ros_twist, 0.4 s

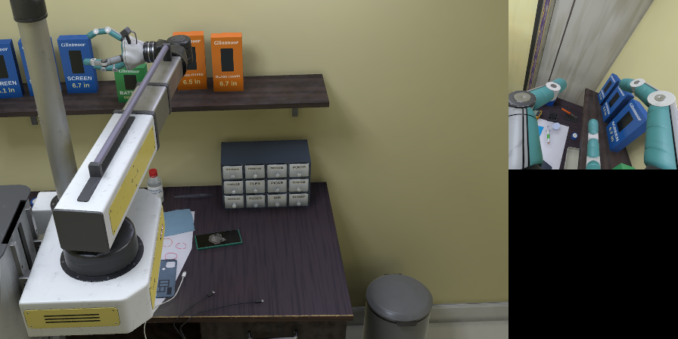R -83 737 652, -100 6 -4, 6 100 -3, 88, tips 0 -53 146, 45 26 147, -44 26 147. Camera 343 -998 1407, 1 83 -56, 100 -3 -2

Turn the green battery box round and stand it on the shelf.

finished: true
